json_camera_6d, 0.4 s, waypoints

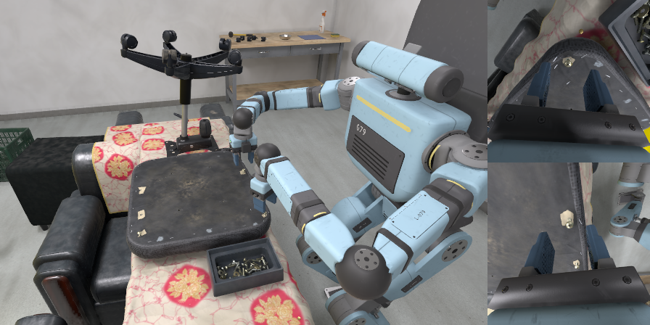R -2 -11 1178, 0 84 54, 96 -16 24, 47. L 69 128 972, 1 85 53, -65 41 -64, 48. Camera 753, 0 -84 -54
{"right": {"position": [-0.002, -0.011, 1.178], "rotation": [-0.286, -0.513, 0.809, 0.958, -0.155, 0.240], "gripper": 0.047}, "left": {"position": [0.069, 0.128, 0.972], "rotation": [0.759, 0.344, -0.553, -0.652, 0.407, -0.640], "gripper": 0.048}}

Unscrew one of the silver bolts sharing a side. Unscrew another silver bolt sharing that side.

{"right": {"position": [-0.001, 0.017, 1.196], "rotation": [-0.076, -0.535, 0.842, 0.997, -0.044, 0.062], "gripper": 0.023}, "left": {"position": [0.069, 0.153, 0.989], "rotation": [0.601, 0.423, -0.678, -0.799, 0.324, -0.506], "gripper": 0.023}}
